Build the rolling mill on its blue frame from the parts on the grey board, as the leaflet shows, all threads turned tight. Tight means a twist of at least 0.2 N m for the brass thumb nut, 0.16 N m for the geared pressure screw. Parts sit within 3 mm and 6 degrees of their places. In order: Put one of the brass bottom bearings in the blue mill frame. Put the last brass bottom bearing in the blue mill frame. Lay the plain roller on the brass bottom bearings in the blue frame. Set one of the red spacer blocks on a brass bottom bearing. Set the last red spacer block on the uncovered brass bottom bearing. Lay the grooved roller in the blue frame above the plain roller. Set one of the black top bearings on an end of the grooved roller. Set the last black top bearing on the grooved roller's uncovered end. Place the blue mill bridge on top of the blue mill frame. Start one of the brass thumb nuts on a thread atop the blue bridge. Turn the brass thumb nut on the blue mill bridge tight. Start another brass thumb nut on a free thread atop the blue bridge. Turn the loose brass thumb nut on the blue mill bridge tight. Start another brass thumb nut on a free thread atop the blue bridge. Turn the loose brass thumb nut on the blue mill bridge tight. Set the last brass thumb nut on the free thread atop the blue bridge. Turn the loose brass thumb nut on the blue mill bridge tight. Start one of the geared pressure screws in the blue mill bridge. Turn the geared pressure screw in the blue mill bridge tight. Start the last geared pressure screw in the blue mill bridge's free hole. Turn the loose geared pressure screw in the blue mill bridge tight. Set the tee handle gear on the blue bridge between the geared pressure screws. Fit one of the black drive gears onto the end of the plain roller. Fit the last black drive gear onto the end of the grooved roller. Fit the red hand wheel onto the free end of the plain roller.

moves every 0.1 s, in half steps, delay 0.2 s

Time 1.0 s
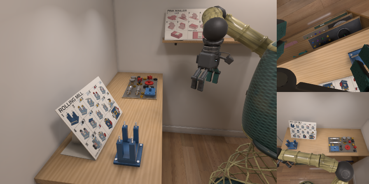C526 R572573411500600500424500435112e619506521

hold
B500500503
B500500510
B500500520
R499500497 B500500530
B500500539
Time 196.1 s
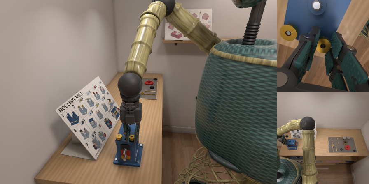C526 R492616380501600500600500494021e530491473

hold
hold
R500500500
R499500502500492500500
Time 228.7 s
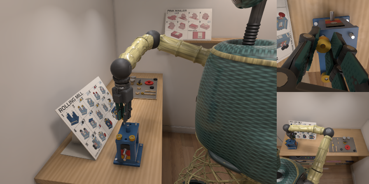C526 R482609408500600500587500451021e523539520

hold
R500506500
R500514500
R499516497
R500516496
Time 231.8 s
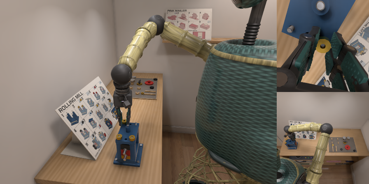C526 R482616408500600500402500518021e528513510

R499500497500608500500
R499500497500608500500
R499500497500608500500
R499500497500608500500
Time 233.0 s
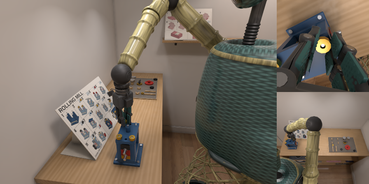C526 R482616408501600499593499537021e541479477

R499498497500590500500e504494486
R499498497500576500500e500500500
R499498497500560500500e496506509
R500498496500536500500e495506511
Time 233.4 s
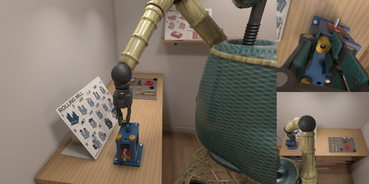C526 R482616408500600500597500476021e543476472

hold
hold
hold
R500498496500498500511
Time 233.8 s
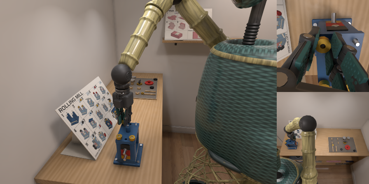C526 R482616408500600500589500455021e542477473

hold
hold
hold
R501500503500490500500
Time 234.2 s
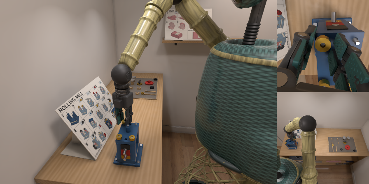C526 R482616407500600500590500456032e542477473

R500500500500470500500
R500500500500444500500
R499500502498418499500
R501500503500404500500
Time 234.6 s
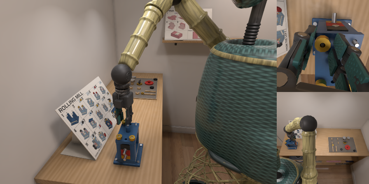C526 R482616407500600501596500471032e540480478

R499502502500398500500
R501500498500398500500
R500500500500398500500
R500502500500398500500
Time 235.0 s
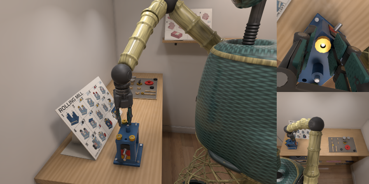C526 R482616407500600500586500551032e535492493

R500502500500398500500
R500500500500398500500
R500500500500398500500e486546533
R503500499500398500500
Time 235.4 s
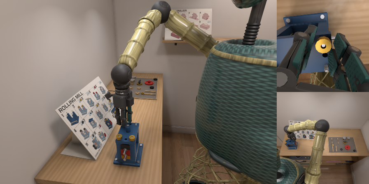C526 R482616407500600500534500594032e530504504

R503500499500398500500
R500500500500398500500
R497502501500398500500
R500502500500398500500
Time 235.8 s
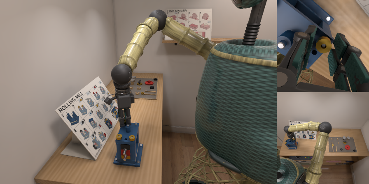C526 R482616408500600500449500586032e527514510

R501500498500398500500
R501500498500398500500
R500500500500396500500
R500500500500396500500
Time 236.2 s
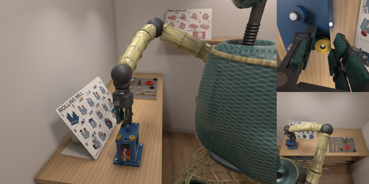C526 R482616407500600500403500525032e525524515

R500500500500398500500
R500502500500398500500
R500500500500398500500
R501500498500406500500
